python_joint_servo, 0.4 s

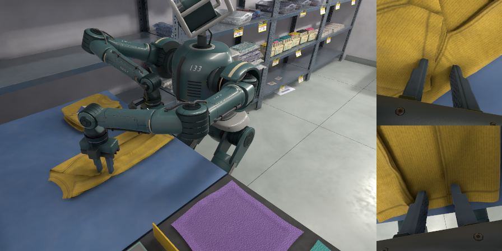R joints 113 17 -108 131 100 -69 105, 261 -34 816, 0 -1 -100, 5 -100 1, 32. L joints 95 15 -98 74 -84 85 -87, 527 45 818, 0 1 -100, -56 83 0, 31. Torso joints 248. Base. Camera 744 698 1416, -56 -61 -56, -74 68 0
right.servo_j([1.967, 0.303, -1.886, 2.288, 1.751, -1.196, 1.841])
right.gripper.move(0.032)
left.servo_j([1.665, 0.256, -1.708, 1.290, -1.458, 1.491, -1.520])
left.gripper.move(0.031)
torso.move(0.248)
base.move(0.000, 0.000, 0.000)

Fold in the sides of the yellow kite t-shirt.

right.servo_j([1.963, 0.272, -1.882, 2.269, 1.753, -1.189, 1.914])
left.servo_j([1.658, 0.220, -1.705, 1.249, -1.461, 1.492, -1.585])
left.gripper.move(0.032)
